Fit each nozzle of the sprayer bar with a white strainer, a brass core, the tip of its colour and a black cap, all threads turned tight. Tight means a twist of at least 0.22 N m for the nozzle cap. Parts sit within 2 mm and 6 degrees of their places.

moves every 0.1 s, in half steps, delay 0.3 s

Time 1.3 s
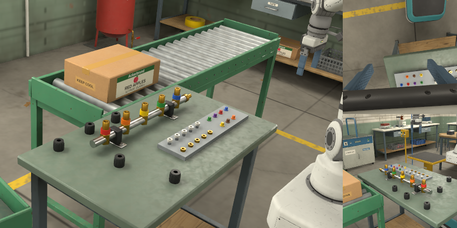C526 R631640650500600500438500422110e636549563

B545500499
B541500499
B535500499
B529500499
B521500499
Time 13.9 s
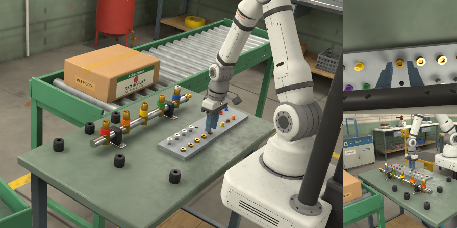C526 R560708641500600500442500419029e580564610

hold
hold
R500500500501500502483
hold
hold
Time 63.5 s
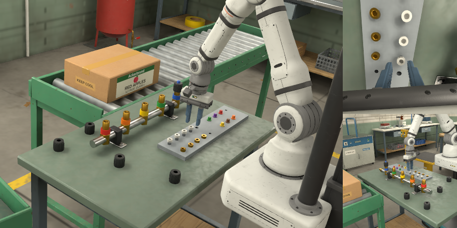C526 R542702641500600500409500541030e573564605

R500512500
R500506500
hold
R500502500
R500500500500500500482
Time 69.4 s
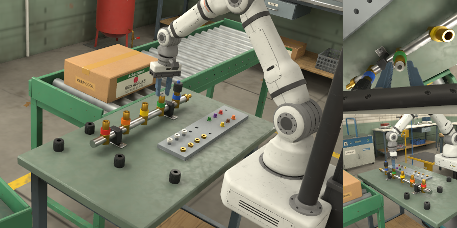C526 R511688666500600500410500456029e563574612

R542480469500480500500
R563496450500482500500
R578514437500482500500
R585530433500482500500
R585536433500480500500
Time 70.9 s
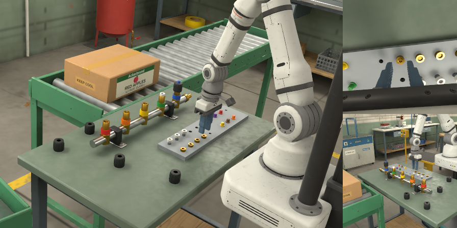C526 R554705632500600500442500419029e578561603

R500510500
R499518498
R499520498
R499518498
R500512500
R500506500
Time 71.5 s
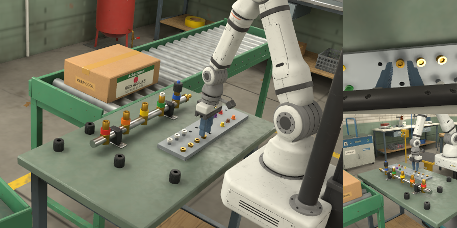C526 R554708632500600500442500418029e576563605

R500502500
hold
R500500500500500500483
hold
hold
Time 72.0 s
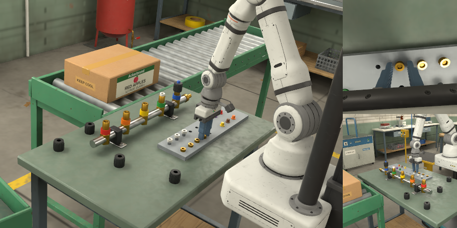C526 R553710632500600500442500418029e574564607

hold
R500500500
hold
R500498500
R500488500
R497472503
R482448513
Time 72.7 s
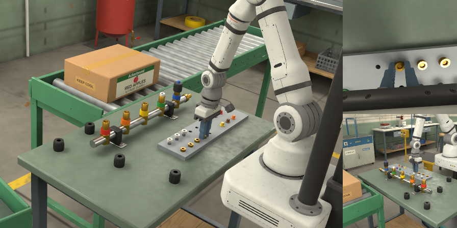C526 R553710632500600500442500418018e574564607

R466430527
R446426545
R431434555
R422444563
R421450564
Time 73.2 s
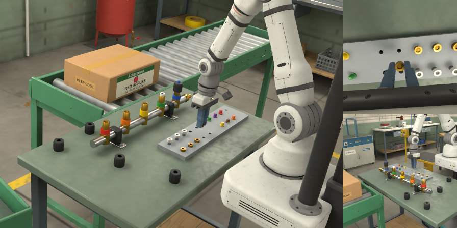C526 R547696637500600500442500418018e579559599

R419456565
R418462567
R416472568
R421482564
R440498547
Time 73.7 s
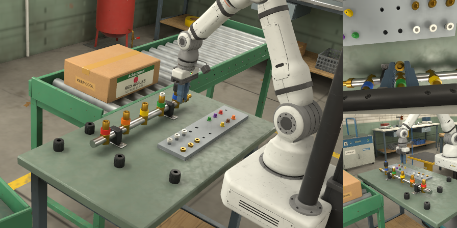C526 R525683655500600499442500418018e573563603

R464512529
R485512513
R495504504
hold
hold
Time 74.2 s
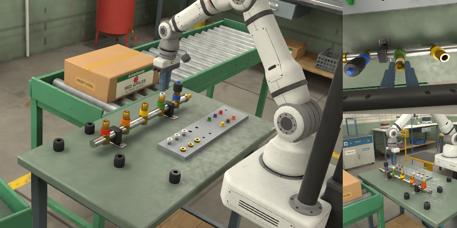C526 R511683666500600499442500418018e565571610

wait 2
R500502500
R500506500
R500508500
R502510499
R502510499
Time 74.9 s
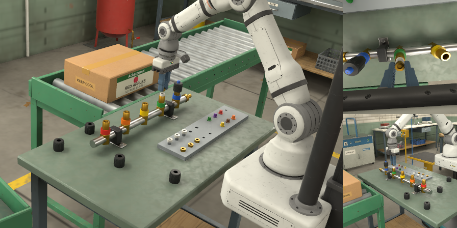C526 R511683666500600500442500418018e564572611

R500512500
R500512500
R500510500
R500510500
R500500500
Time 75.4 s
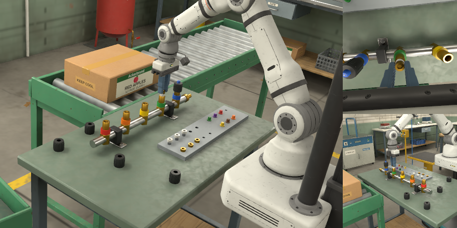C526 R511686666500600500442500418018e564573611

hold
hold
hold
hold
hold
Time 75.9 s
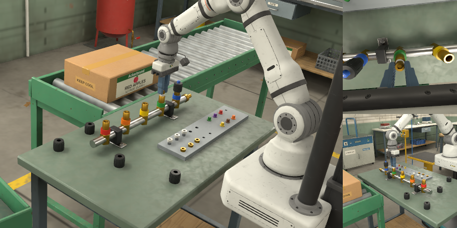C526 R511686666500600500442500418018e564573611

R500500500501500502510
hold
hold
hold
R500490500
R502472499
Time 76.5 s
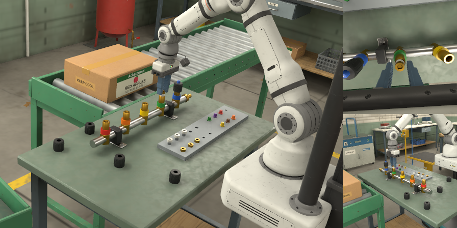C526 R511686666499600500442500418028e564572611

R513464499
R537474502
R565494504
R586514504
R597530505
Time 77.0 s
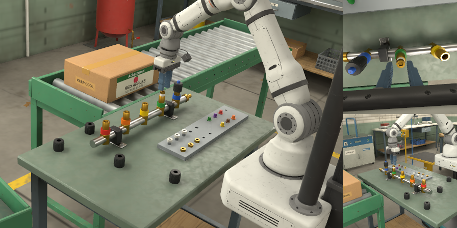C526 R515680666499600500442500418028e567569609

R600538505
R600544505
R597548505
R592550505
R586554504
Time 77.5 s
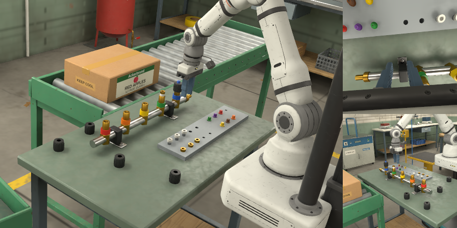C526 R540688667499600500442500418028e578565611

R569552503
R545544503
R523530502
R508514501
hold
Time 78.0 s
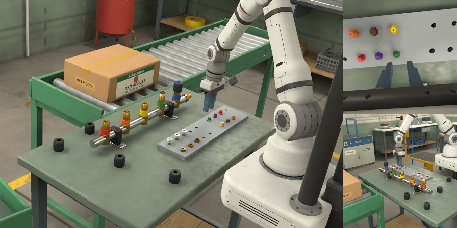C526 R560702668499600500442499418028e584568618

hold
hold
R500512500
R500522500
R498526501
R500520500
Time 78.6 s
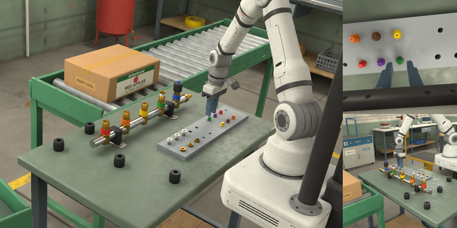C526 R561704668499600500442500418028e584569620

R500514500
R500508500
R500504500
hold
R500500500500500500479
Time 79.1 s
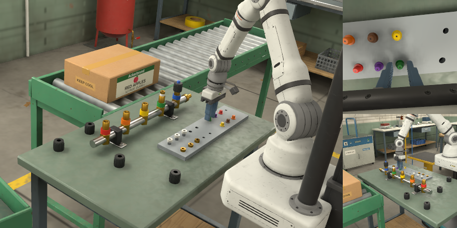C526 R561709668500600500442500418028e582572623

hold
hold
hold
hold
hold
R500498500
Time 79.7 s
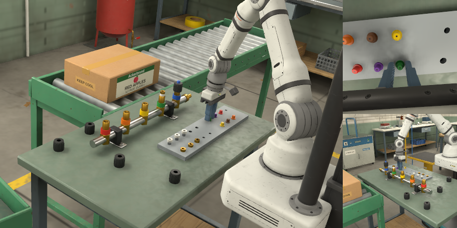C526 R561709668500600500442500418013e582572623

R502486499
R497472500500500500504
R480452499
R456438498
R432432495
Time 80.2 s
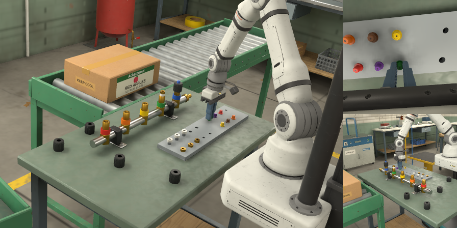C526 R560707668499600500442500418011e583570621

R417432493
R410434494
R405438495
R403442495500500500500
R403448495
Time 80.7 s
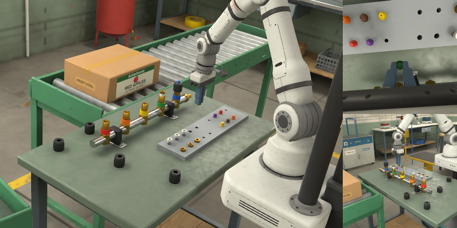C526 R542689667500600500442500418011e579565611

R403460495
R408474495
R431498497
R459516499
R483516499
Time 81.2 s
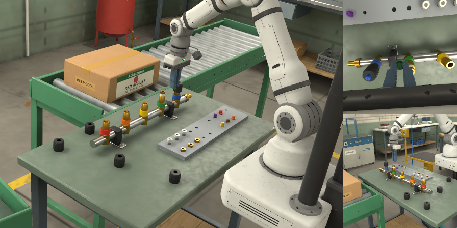C526 R517677666500600500442501418011e569567608

R497506500
R502500499
hold
hold
R500504500
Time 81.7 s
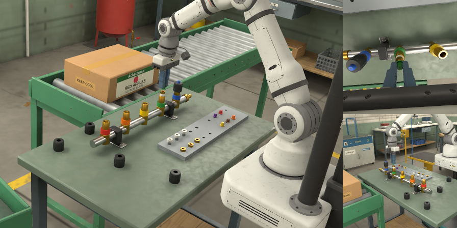C526 R511680665500600500442500418011e566570609

R502508499
R502510499
R500510500
R500512500
R500512500
R500510500
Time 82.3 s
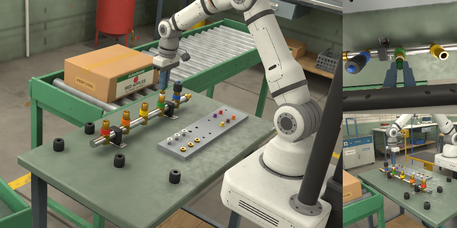C526 R511681665500600500442500418011e565571610

R500510500
R500500500
hold
hold
hold
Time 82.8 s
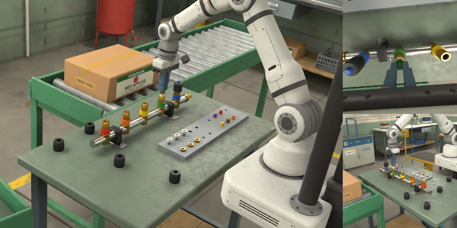C526 R511683665500600500442500418011e565571610

hold
hold
R500500500500500500513
hold
hold
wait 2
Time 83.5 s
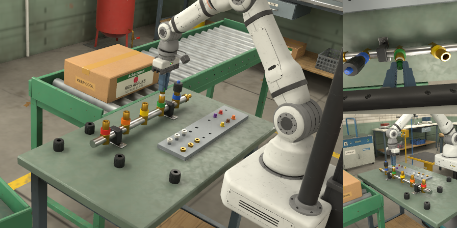C526 R511683665500600500442500418012e565571610

R501486502500490500500
R502470499500476500526
R504464478500468500500
R508466451500468500500
R511478421500468500500
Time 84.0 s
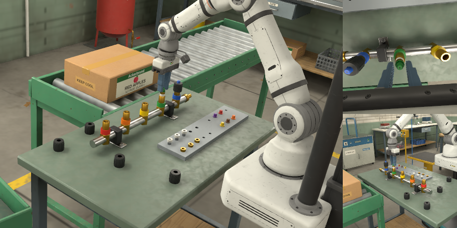C526 R511681666500600500447500415029e566570609

R515492399500468500500
R516504388500468500500
R516512388499468498500
R516516391499466498500
R516518391500466500500
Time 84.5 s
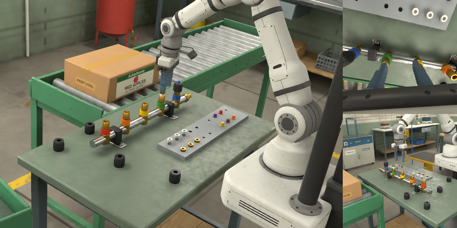C526 R514676647500600501474501403050e571561596

R517520389498468501500
R517522389497468500500
R514524392499468498500
R514528392500468500500
R516530391500468500500
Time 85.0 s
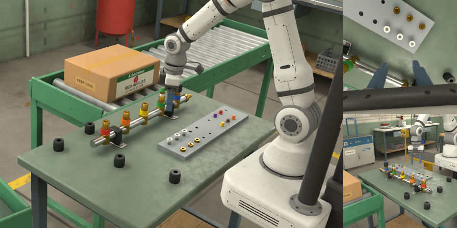C526 R519680617500600501505501400050e575555582

R516530393498468501500
R514534395497468500500
R514538395499468498500
R514542397500468500500
R513546406498468501500
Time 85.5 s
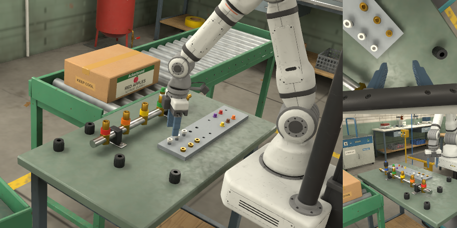C526 R523688588500600501534501406050e574553572

R510546430497468500500
R506540458499468498500
R501524480500478500500
R500510494498492501500
hold
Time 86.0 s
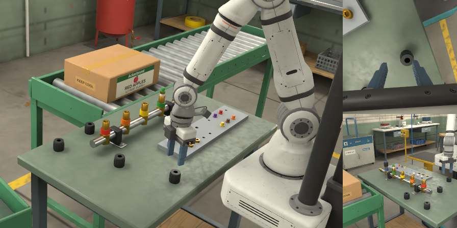C526 R526700565500600501561500421050e565557563

hold
R502504499
R503508497
R503516497
R503524497
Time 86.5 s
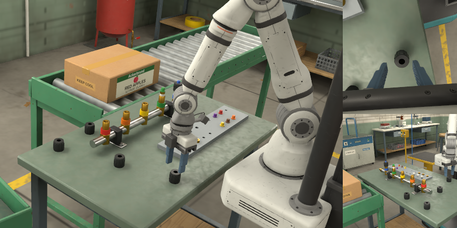C526 R526702564500600500566500425050e563558563

R502530499
R500532500
R500528500
R500522500
hold
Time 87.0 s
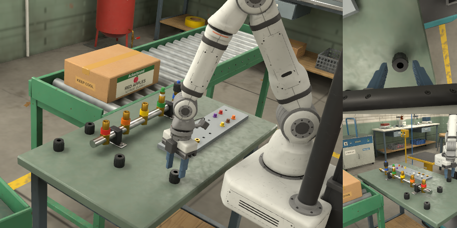C526 R527708563500600500566500425050e557562563

R500502500
hold
R500500500500500500470
hold
hold
hold
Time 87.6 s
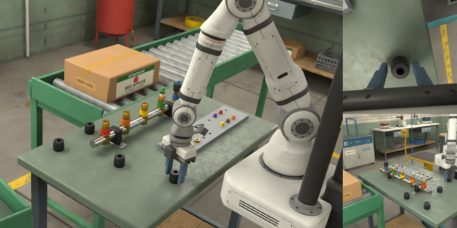C526 R527712563500600500566500425050e554564563

hold
hold
R500492500500494500500
R500482500500484500500
R499466514500476500500
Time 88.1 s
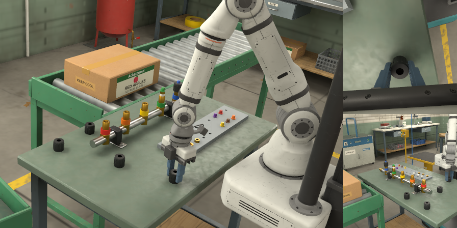C526 R527712563500600500566500425033e554564563

R496448538500474500500
R490440565500474500500
R487442586500474500500
R485446598502474499500
R485450604502472499500
